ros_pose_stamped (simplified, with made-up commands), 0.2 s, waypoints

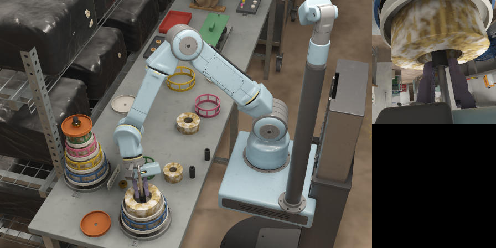R 403 349 135, -29 49 -82, -87 -50 1, 19. Base. Camera -85 1289 1382, 24 -70 -68, -95 -30 -3
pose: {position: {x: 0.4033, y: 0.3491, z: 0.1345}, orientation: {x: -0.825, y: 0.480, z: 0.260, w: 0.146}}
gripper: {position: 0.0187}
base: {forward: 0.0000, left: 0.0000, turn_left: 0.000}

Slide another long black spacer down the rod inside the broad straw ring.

pose: {position: {x: 0.4044, y: 0.3494, z: 0.1345}, orientation: {x: -0.825, y: 0.480, z: 0.260, w: 0.145}}
gripper: {position: 0.0289}
